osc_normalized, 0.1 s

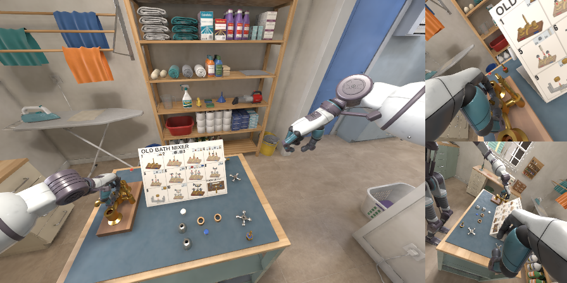R 485 -419 346, 0 -1 -100, 14 99 -1, 14, tips 24 34 133, 26 82 135, 8 54 93. L 591 361 108, -1 1 -100, -100 -1 1, 16, tips 26 -31 134, 27 -81 134, 9 -55 80. Base. Camera 125 -16 705, 79 -15 -59, -18 -98 0

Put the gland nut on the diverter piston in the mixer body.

[0.000, 0.000, 0.000, 0.000, 0.000, 0.000, 0.77, 0.000, 0.000, 0.000, 0.000, 0.000, 0.000, 0.000, 0.000, 0.000, -0.001, -0.002, -0.001, -0.003, -0.004, -0.063, 0.97, 0.000, 0.000, 0.000, 0.000, 0.000, 0.000, 0.000, 0.000, 0.000, 0.001, 0.000, -0.001]
